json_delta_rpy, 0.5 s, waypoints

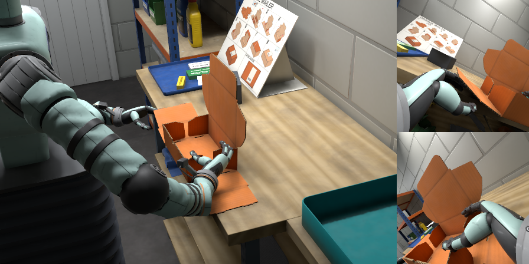R 424 -91 933, -4 100 -7, 99 5 12, 71, tips 19 -1 105, 18 82 105, 7 83 105. L 340 218 881, 43 -88 -19, -90 -39 -19, 39, tips 13 -13 104, 18 -65 105, 4 -65 106. Base. Camera 107 -1246 1659, 22 85 -49, 96 -29 -7

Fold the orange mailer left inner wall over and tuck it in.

{"right": {"position": {"x": 0.0, "y": 0.0, "z": -4.0}, "rotation": {"roll": 0.0, "pitch": 1.0, "yaw": 0.0}, "grip": 0.90, "thumb": {"thumb_x": -5.9, "thumb_y": -2.3, "thumb_z": -0.6}, "index": {"index_x": -0.2, "index_y": 0.2, "index_z": -0.1}, "middle": {"middle_x": -4.4, "middle_y": -0.5, "middle_z": 0.1}}, "left": {"position": {"x": 8.1, "y": -14.9, "z": 40.0}, "rotation": {"roll": 15.1, "pitch": -11.6, "yaw": -17.2}, "grip": 0.50, "thumb": {"thumb_x": 0.1, "thumb_y": 0.8, "thumb_z": 0.3}, "index": {"index_x": 0.2, "index_y": -0.5, "index_z": 0.0}, "middle": {"middle_x": 0.0, "middle_y": 0.1, "middle_z": 0.0}}, "base": {"forward": 0.4, "left": -0.8, "turn_left": 0.0}}
